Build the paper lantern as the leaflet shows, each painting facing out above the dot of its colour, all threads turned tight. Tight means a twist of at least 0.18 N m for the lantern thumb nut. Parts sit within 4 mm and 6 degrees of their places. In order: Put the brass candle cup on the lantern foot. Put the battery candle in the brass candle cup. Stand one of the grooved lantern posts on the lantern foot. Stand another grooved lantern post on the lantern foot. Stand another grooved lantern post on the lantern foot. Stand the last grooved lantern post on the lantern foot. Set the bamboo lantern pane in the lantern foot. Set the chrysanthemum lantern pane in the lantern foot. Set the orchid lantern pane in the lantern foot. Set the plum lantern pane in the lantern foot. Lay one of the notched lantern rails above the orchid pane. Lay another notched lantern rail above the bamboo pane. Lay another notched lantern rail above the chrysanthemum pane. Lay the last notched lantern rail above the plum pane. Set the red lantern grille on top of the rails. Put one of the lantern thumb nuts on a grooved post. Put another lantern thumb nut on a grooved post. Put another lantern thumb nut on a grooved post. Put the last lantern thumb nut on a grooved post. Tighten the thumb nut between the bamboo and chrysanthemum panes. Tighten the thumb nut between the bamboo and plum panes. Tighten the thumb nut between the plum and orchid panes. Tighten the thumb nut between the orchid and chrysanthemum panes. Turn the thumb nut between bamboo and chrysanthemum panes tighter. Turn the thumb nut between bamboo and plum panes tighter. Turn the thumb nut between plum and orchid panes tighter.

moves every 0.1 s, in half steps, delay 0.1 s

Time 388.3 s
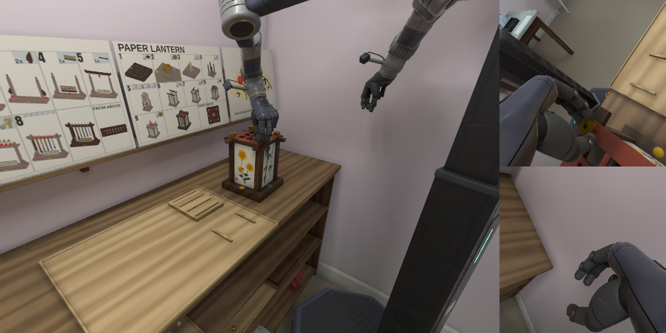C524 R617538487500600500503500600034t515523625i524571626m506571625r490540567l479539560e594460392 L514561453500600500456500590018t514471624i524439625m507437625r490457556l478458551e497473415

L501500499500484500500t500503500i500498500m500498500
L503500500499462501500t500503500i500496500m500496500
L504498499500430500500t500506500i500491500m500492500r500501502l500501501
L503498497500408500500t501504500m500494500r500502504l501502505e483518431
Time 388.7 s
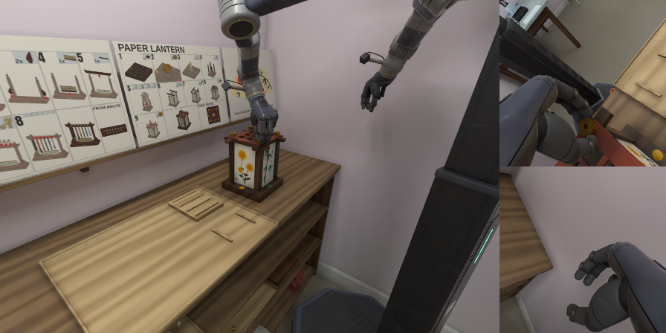C524 R617538487500600500503500600034t515523625i524571626m506571625r490540567l479539560e594460392 L514562453500600499437500578025t514475624i524435626m507434625r490457556l478458551e496475409

L501498499500400500500t501502500r500501503l500501503
L503498497500400500500r500501506l501502505e490518409
L503498497501400501500l500501504
L504498499501400501500i499500500r500500504e503518397
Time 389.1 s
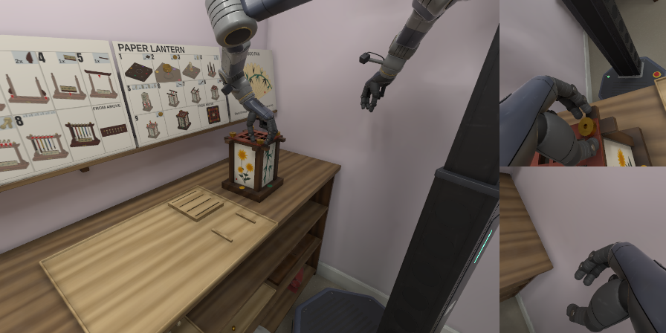C524 R617538487500600500503500600034t515523625i524571626m506571625r490540567l479539560e594460392 L514562453500600499403500523034t515478624i524429626m507429625r490459560l478460555e493478395

L503498500500398500500r500500502l500500502
L503498500500398500500r500500502e519514399
L503498500500400500500l501500501
L503498497501406501500e520498422
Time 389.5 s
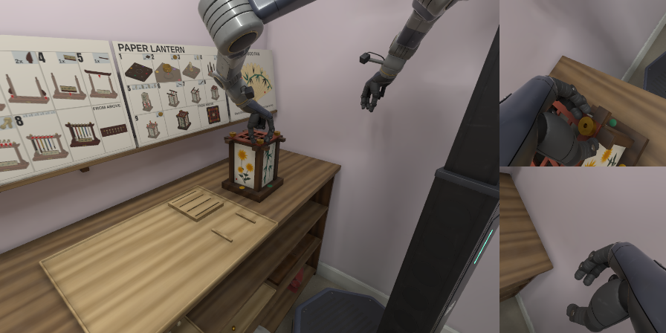C524 R617538487500600500503500600034t515523625i524571626m506571625r490540567l479539560e594461392 L514562453500600499414500449034t515478624i523429625m507429625r490459565l478461559e496481373

L504500499501418501500
L504500499500428500500r500501501e526510452
L503498500500430500500e540530455
L504498502500430500500
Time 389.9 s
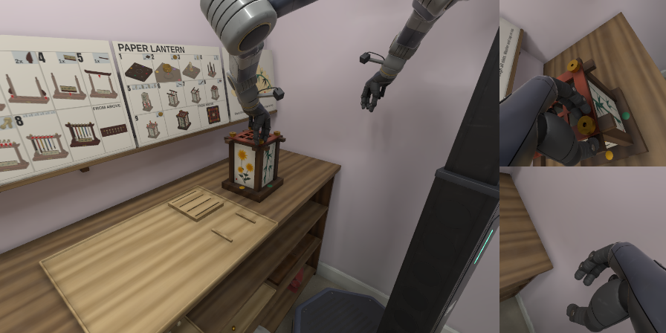C524 R617538487500600500503500600034t515523625i524571626m506571625r490540567l479539560e594461392 L514562453500600499461499408034t515478624i523429625m507429625r490459566l479461559e500482358

L506498500500432500500
L503498500501448501500
L500496500500476503500e534530493
hold
